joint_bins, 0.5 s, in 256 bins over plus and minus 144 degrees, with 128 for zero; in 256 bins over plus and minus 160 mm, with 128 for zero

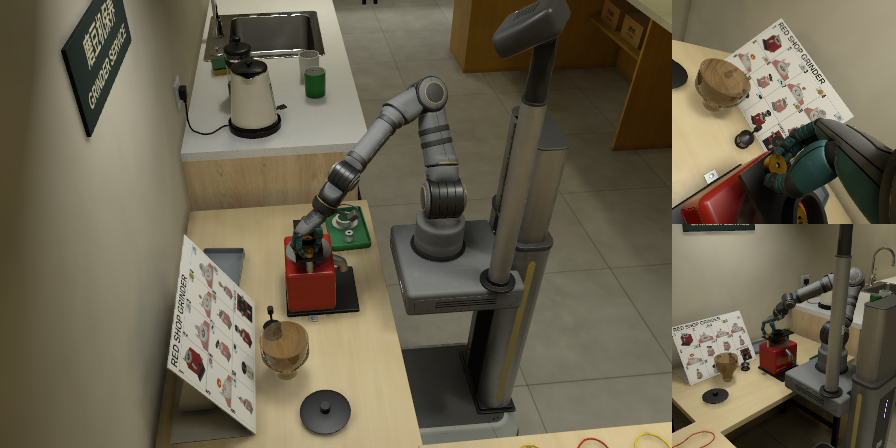R joints 91 38 108 137 -67 32 42, 414 71 218, -1 0 -100, 95 32 -1, 21, tips 12 22 104, 20 55 105, 5 55 105. Torso joints 506. Base. Camera 433 1271 1252, -6 -78 -62, -100 8 -1

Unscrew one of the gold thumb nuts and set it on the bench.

109 155 125 105 143 162 62 17 128 128 128 128 128 128 128 128 128 129 128 128 128
